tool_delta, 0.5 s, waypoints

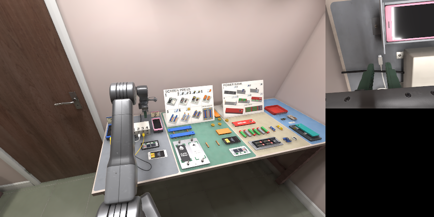R -142 642 812, 0 100 0, 21 0 -98, 23. Base. Camera 1516, 0 58 82, 100 0 0

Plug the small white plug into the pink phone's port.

R487500562500500498500
